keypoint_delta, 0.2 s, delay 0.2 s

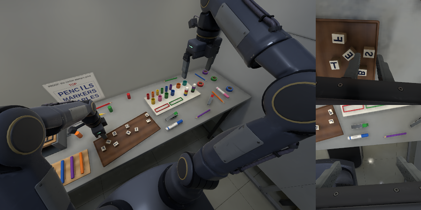R 156 271 413, 0 100 0, 89 0 46, 110. L -300 596 298, 0 100 0, -55 0 83, 31. Base. Camera 648, 0 76 65, 100 0 0

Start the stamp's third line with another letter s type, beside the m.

R500500500500500500500500500 L498500499500501500500501500 B500500500
